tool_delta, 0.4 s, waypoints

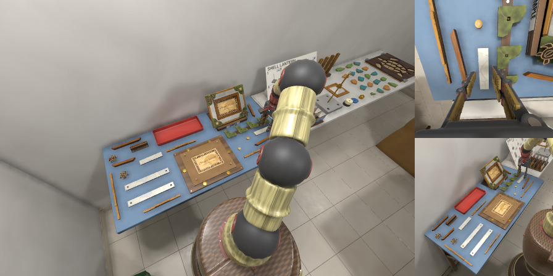R 356 847 692, 0 100 0, -44 0 90, 43. Base. Camera 896, 0 81 58, 100 0 0

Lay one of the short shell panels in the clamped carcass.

R503499527500500501500 B500500500
